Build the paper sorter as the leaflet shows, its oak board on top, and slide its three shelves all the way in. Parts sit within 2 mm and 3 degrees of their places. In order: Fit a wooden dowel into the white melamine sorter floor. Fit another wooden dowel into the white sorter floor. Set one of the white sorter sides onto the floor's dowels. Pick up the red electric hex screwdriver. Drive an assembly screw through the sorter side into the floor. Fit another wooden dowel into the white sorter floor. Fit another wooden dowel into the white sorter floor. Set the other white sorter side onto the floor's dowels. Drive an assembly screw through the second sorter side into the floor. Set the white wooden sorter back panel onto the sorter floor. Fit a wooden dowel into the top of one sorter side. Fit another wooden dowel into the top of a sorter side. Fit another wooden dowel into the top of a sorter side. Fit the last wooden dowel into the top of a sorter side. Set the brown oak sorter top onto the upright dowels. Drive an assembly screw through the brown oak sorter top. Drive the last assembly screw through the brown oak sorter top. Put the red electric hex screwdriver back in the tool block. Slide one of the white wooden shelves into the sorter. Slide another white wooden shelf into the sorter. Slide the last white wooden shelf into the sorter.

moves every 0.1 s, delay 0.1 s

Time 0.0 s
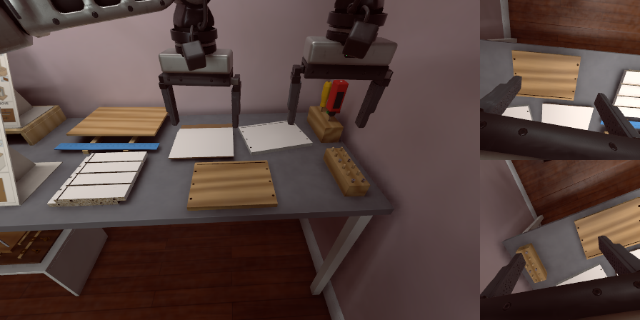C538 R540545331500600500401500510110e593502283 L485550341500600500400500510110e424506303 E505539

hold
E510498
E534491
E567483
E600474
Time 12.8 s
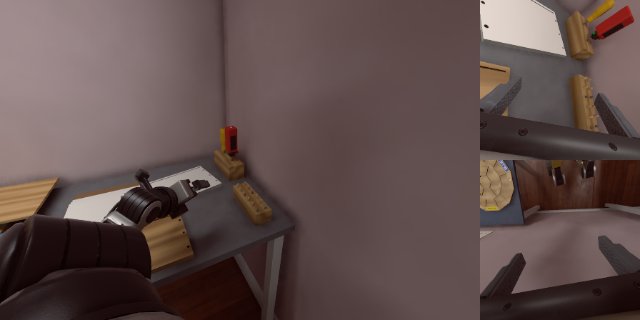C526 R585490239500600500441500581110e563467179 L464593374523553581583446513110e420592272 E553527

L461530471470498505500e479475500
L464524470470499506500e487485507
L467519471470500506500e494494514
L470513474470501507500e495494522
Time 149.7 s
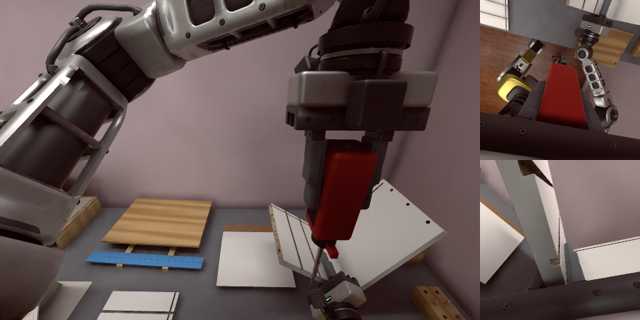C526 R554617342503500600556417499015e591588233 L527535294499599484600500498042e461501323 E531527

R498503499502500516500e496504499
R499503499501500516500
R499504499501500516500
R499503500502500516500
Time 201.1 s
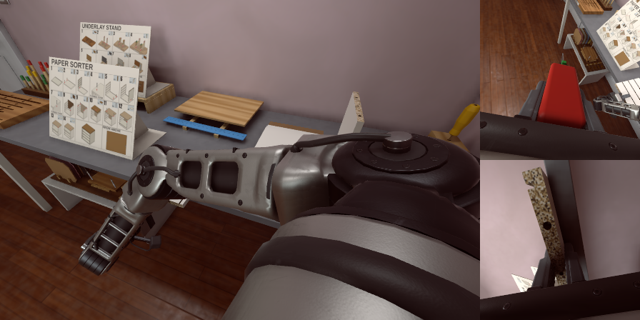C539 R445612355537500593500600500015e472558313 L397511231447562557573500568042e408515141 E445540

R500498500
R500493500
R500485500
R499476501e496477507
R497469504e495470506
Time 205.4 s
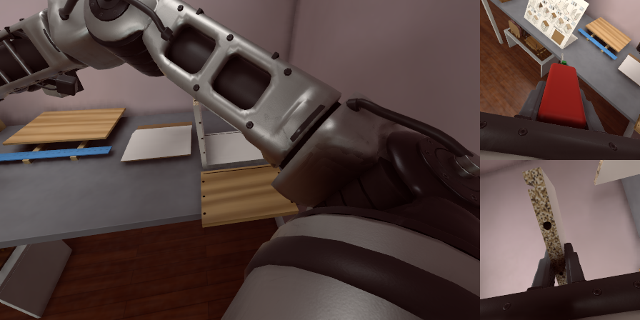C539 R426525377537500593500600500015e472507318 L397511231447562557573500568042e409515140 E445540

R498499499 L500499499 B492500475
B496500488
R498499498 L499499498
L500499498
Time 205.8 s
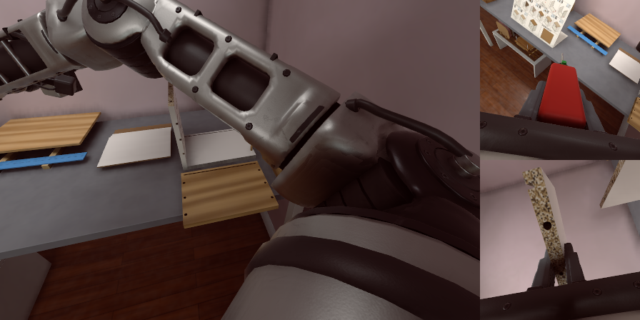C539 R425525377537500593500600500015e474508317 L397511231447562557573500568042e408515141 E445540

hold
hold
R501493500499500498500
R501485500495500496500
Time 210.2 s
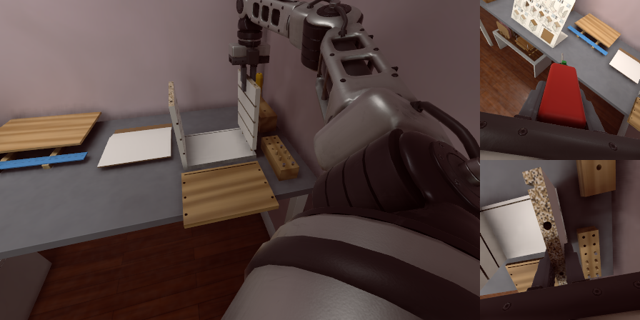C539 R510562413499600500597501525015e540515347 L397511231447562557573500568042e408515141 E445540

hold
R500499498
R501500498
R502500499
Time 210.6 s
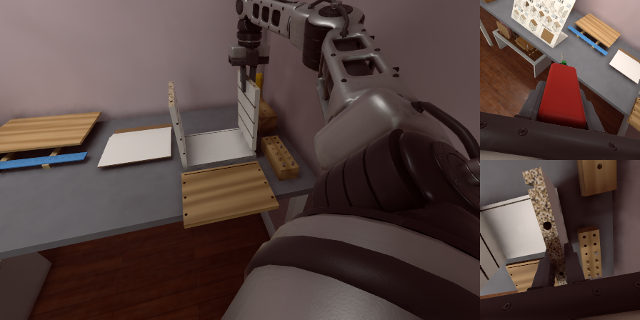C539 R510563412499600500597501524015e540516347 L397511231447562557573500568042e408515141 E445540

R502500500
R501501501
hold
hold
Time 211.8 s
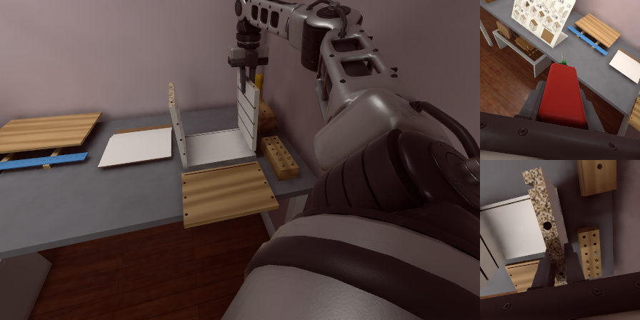C539 R509563413499600500597501524015e540516348 L397511231447562557573500568042e408515141 E445540

R502509501
R502504501
R502497501
R501491501
R500489500
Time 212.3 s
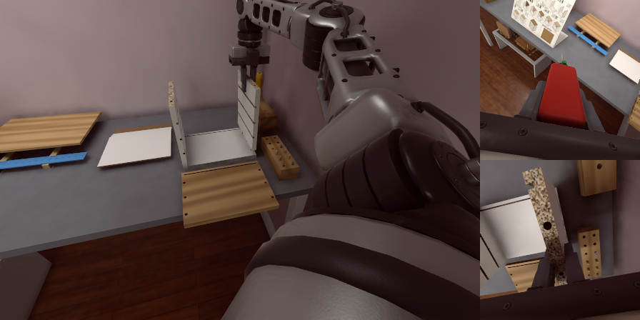C539 R510562412499600499597501524015e540516347 L397511231447562557573500568042e408515141 E445540

R499491499
hold
hold
hold
hold
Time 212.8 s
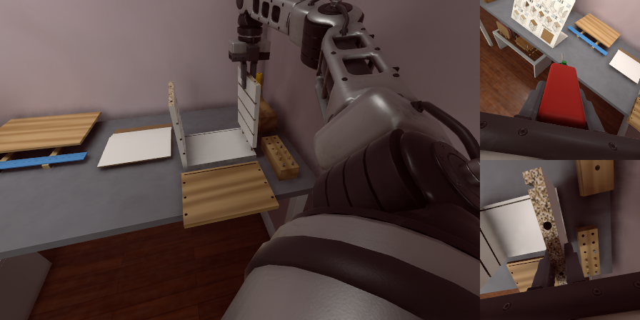C539 R510560412499600500597501524015e540515347 L397511231447562557573500568042e408515141 E445540

R501501500
R501503500
R501504500501501500500
R500504500
R500502500500500501500
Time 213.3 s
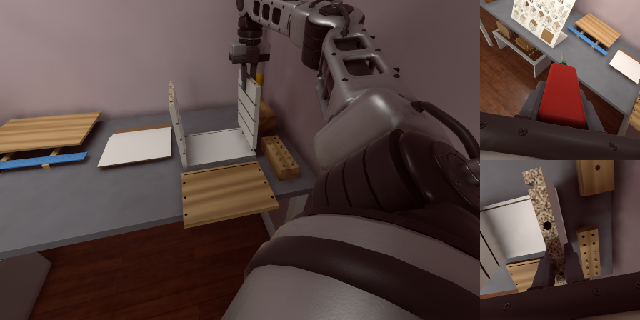C539 R510561413499600500597501524015e541516347 L397511231447562557573500568042e408515141 E445540

R499501501
R499500500
R498499499
R499499498
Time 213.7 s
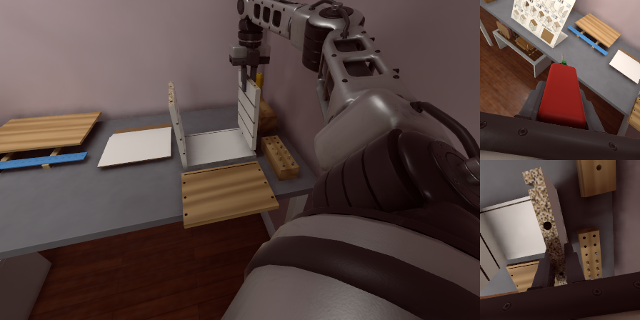C539 R510563413498600500597502524015e540516347 L397511231447562557573500568042e408515141 E445540

R501499497
R502499498
R503500499
R502500501
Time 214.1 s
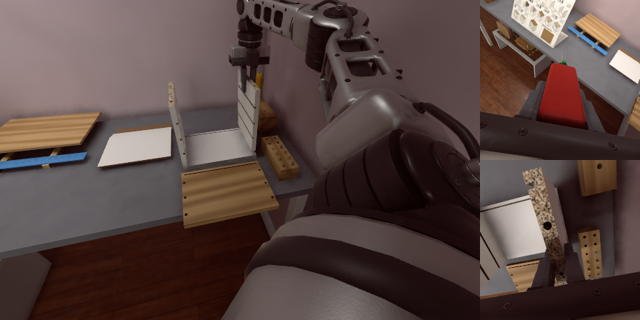C539 R510563412498600500597502524015e542516347 L397511231447562557573500568042e408515141 E445540

R502500502
R500500502
R499500502
R498501501
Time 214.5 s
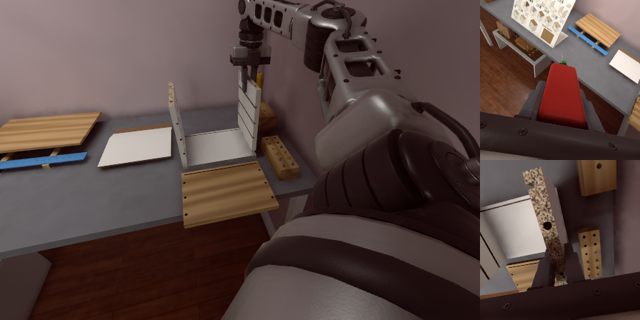C539 R510563413497600500597503524015e541516348 L397511231447562557573500568042e408515141 E445540

R498501500
R499501499
R500501498
R501502499
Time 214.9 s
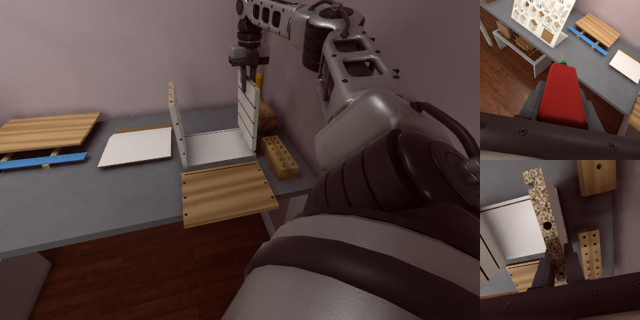C539 R510563413499600500597501524015e541516348 L397511231447562557573500568042e408515141 E445540

R503502500
hold
R502503501
R501503501
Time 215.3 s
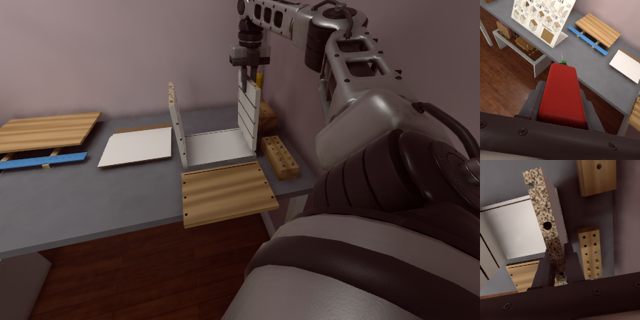C539 R510563412498600500597502524015e542516347 L397511231447562557573500568042e408515141 E445540

R500503500
R500506500
R500509500
R500512500
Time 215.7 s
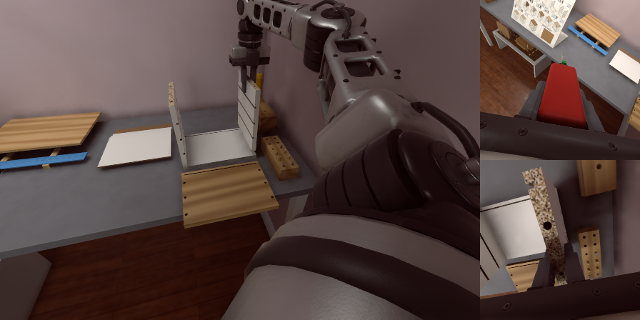C539 R510563413498600500597502524015e541516348 L397511231447562557573500568042e408515141 E445540

R501514501
hold
hold
hold
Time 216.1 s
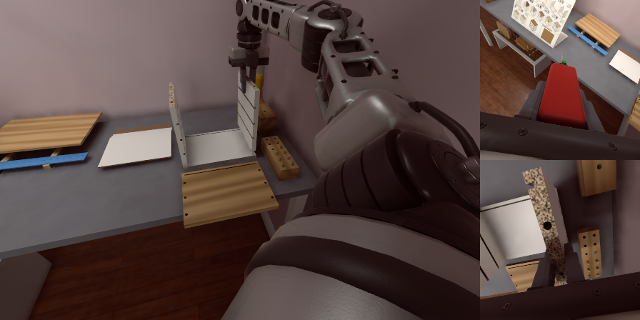C539 R509563413499600500597501524015e540517348 L397511231447562557573500568042e408515141 E445540

hold
R502510501
R502505501
R502498500
R501492500
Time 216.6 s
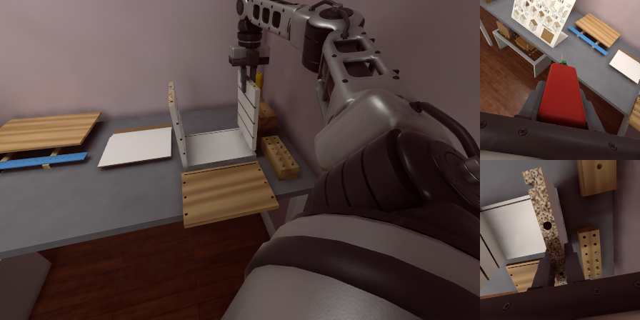C539 R510563413498600500597502524015e541516348 L397511231447562557573500568042e408515141 E445540

R500490500
R499491499
hold
hold
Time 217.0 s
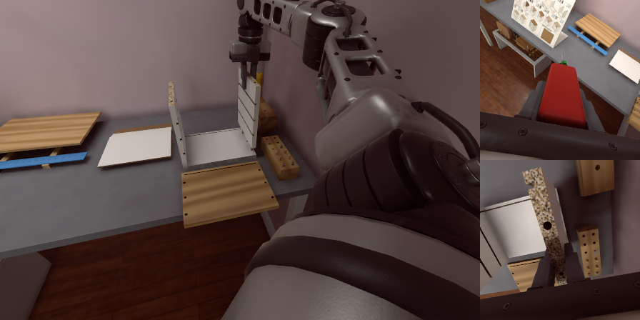C539 R510560412498600500597502524015e541516347 L397511231447562557573500568042e408515141 E445540

hold
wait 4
R500501499501500499500
R500503500
R501503500
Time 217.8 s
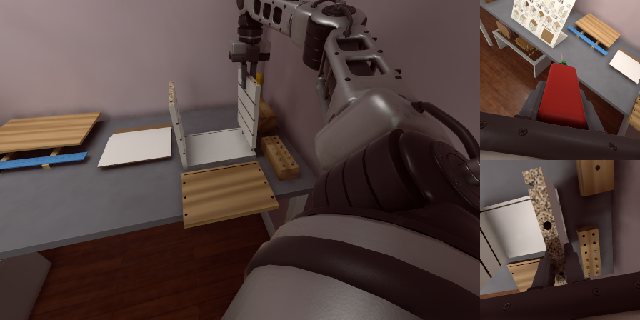C539 R510560412499600501597501524015e541516347 L397511231447562557573500568042e408515141 E445540

R501503500
R500502501500500499500
R500501501
R499500500
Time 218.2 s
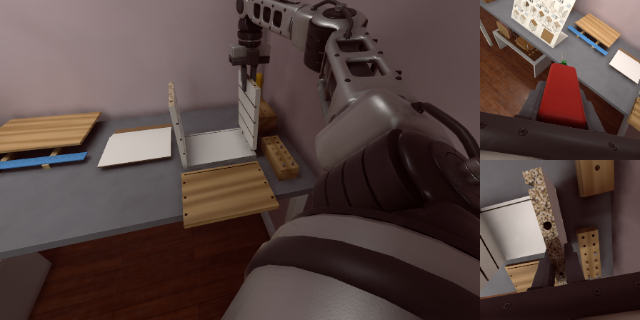C539 R510562413500600501597500524015e541516347 L397511231447562557573500568042e408515141 E445540

R499499499
R499499498
R500499497
R502499498
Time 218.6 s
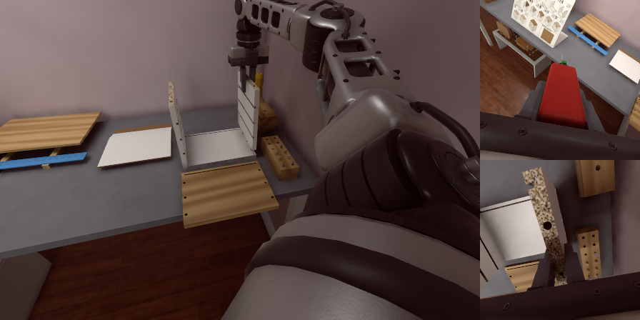C539 R509563412500600501597500524015e541516347 L397511231447562557573500568042e408515141 E445540

R503500500
R502499501
R501499502
R500499502
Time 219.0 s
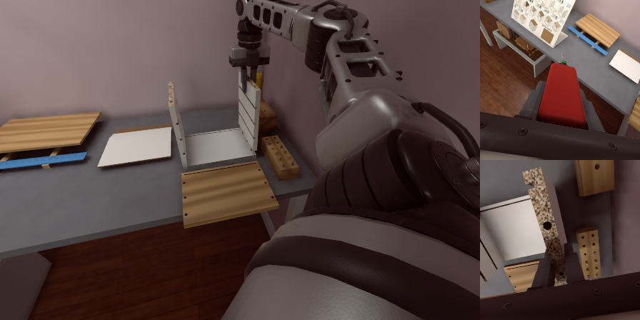C539 R510563412500600501597500524015e542517347 L397511231447562557573500568042e408515141 E445540

R499499501
R498499500
R497499499
R498500498
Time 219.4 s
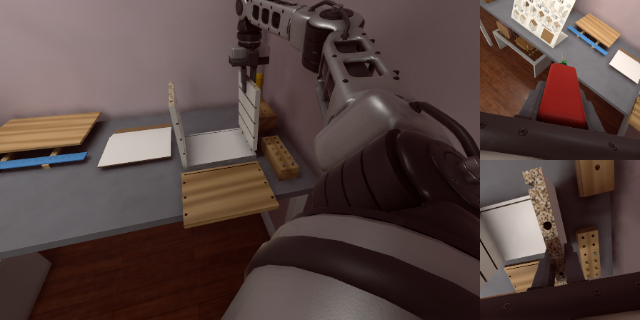C539 R510563413500600500597500524015e540517348 L397511231447562557573500568042e408515141 E445540

R501499498501500501500
R502499499
R502499500
R501500501
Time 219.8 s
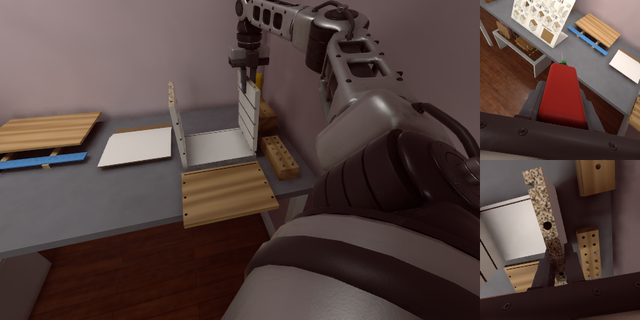C539 R510563412500600501597500524015e542517347 L397511231447562557573500568042e408515141 E445540

R501500502
R500500502
R499501501
R499503500
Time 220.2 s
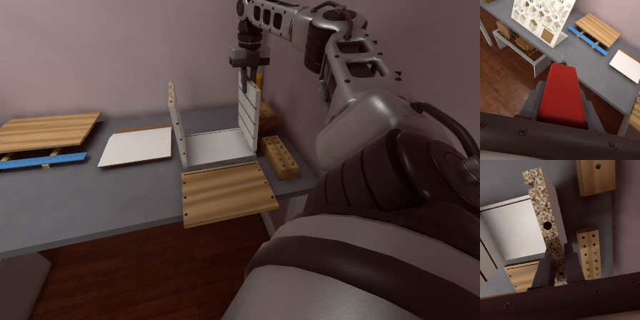C539 R510563412499600500597501524015e542517348 L397511231447562557573500568042e408515141 E445540

R500506500
R500508501
R500509501
R500509501
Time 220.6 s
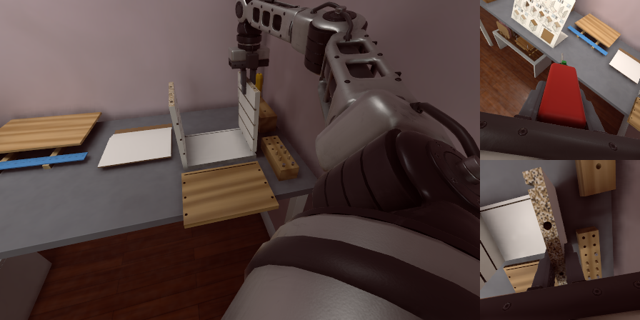C539 R510564412500600501597500524015e542517348 L397511231447562557573500568042e408515141 E445540

hold
hold
R501510502
R501513502
R501515502
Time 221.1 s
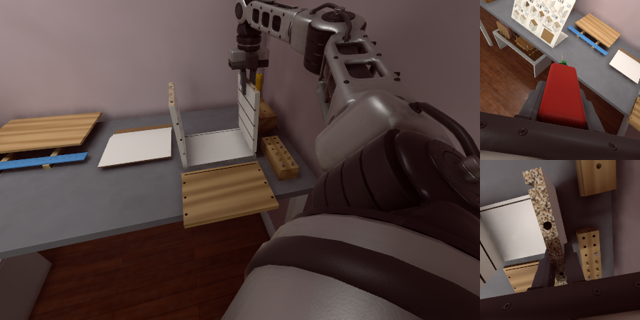C539 R510565413500600501597500524015e542518348 L397511231447562557573500568042e408515141 E445540

R500516502
R500517505
R498518511
R499518510
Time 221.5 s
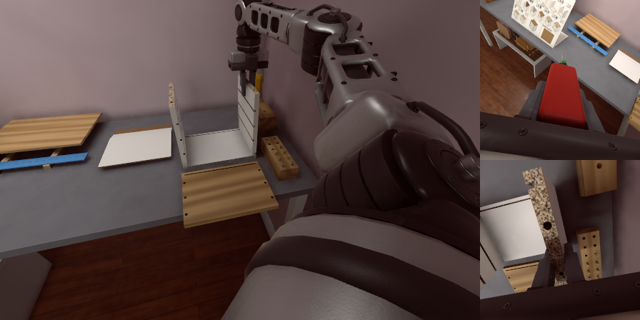C539 R510565413500600500597500524015e540518349 L397511231447562557573500568042e408515142 E445540

R500518502
R503518495
R505519490
R504519492
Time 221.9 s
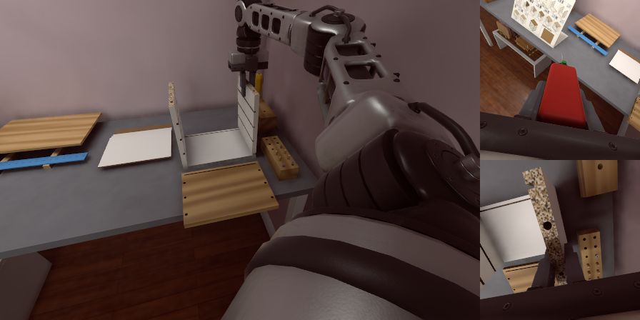C539 R509566412500600502597500524015e542518348 L397511231447562557573500568042e408515141 E445540

R502519502
R500520512
R498520516
hold
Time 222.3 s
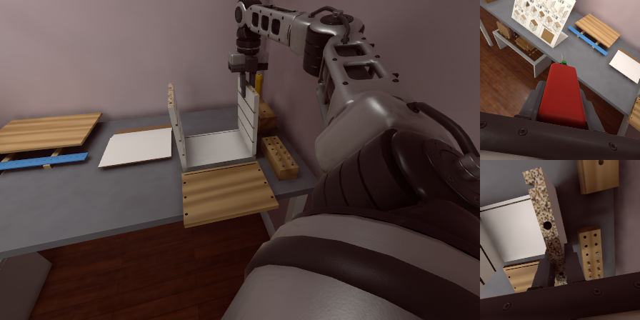C539 R509566413500600500597500524015e541519349 L397511231447562558573499568042e408515142 E445540

R502520504
R505521496
R507521491
R506520493
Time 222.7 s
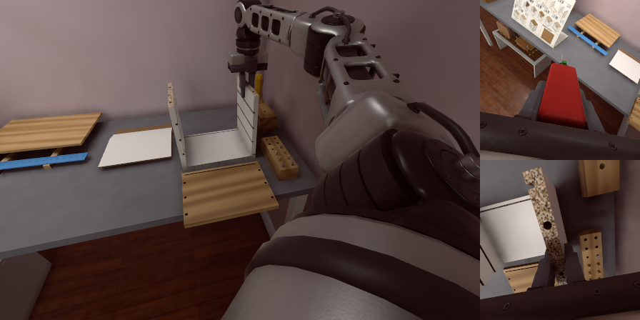C539 R509566413499600502597500524015e542519349 L397511231447562557573500568042e408515142 E445540

R503520502
R501520511
R499520516
R500520514
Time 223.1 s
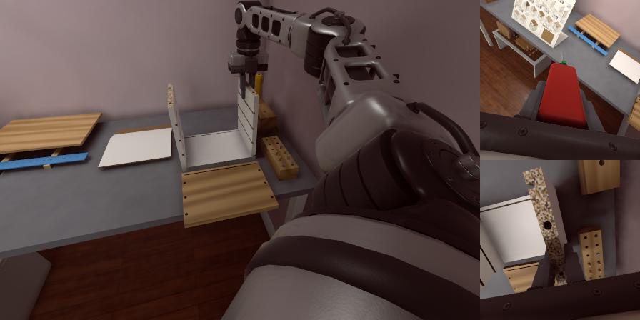C539 R509567413500600501597500524015e542519349 L397511231447562558573499568042e408515142 E445540

R503520503
R506521495
R507521490
hold
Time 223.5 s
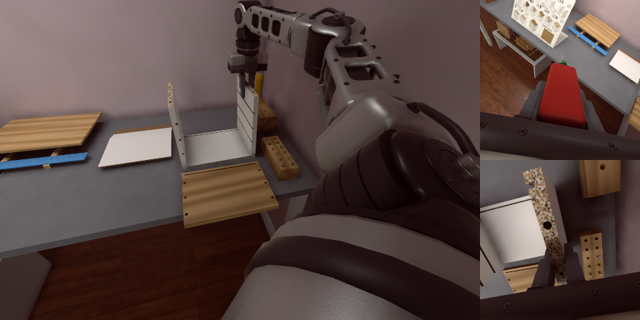C539 R509567413499600502597500524015e542519349 L397511231447562557573500568042e408515141 E445540

R504521502
R501521511
R500521517
hold
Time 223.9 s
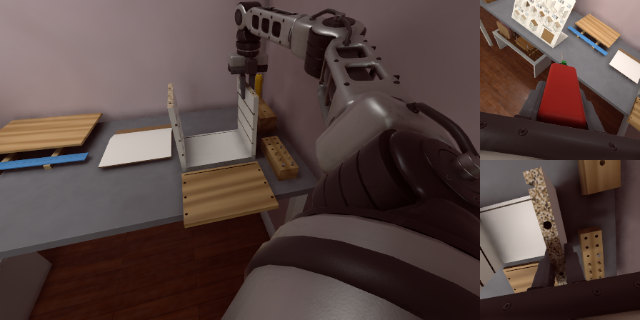C539 R509567413499600501597500524015e542520349 L397511231447562558573499568042e408515142 E445540

R504521503
R506521494
R508521488
R507521491
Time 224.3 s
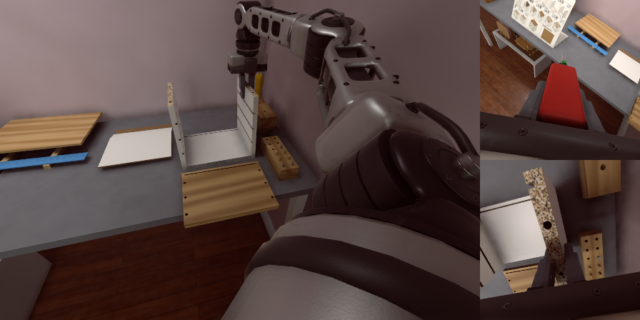C539 R509567413499600503597500524015e542519349 L397511231447562557573500568042e408515141 E445540

R504521502
R501521511
R500521517
hold
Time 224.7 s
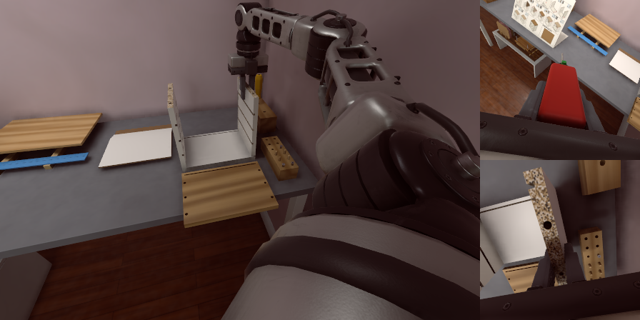C539 R509567413499600502597500525015e543520349 L397511231447562558573499568042e408515142 E445540

R504521503
R506522494
R508522488
R507521491
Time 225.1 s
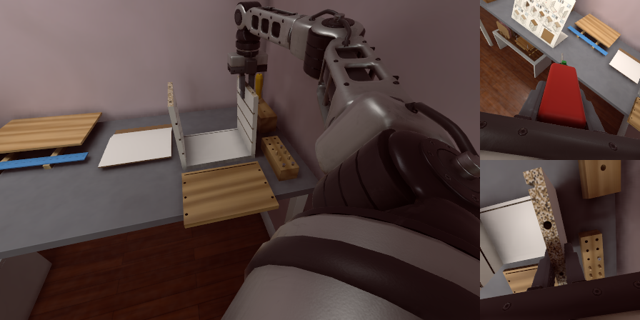C539 R509568413499600503597500524015e542520349 L397511231447562557573500568042e408515142 E445540

R504521502
R502521508
hold
hold
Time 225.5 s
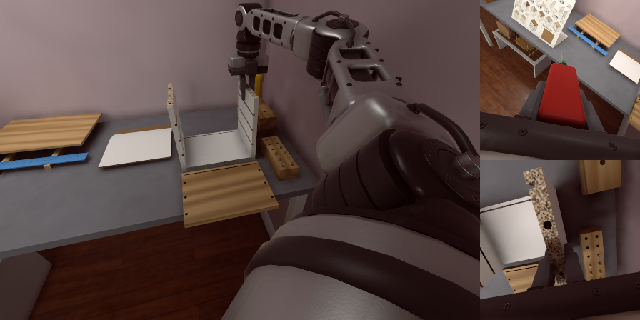C539 R509568413499600502597500524015e544520349 L397511231447562558573499568042e408515142 E445540

R503522506
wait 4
R503522506
hold
hold
R502522509
R501522515
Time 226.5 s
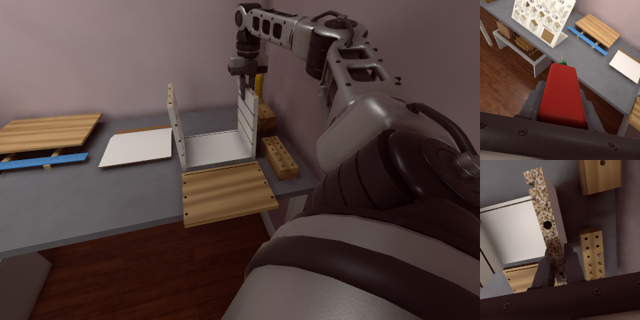C539 R509568413499600502597500524015e543520349 L397511231447562558573499568042e408515142 E445540

hold
R503522502
R506522494
R508522488
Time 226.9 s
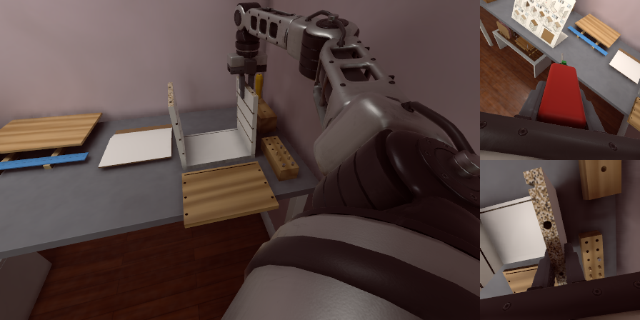C539 R509568414499600503597500525015e540520349 L397511231447562557573499568042e408515142 E445540

hold
R504521501
R502521507
R503522507
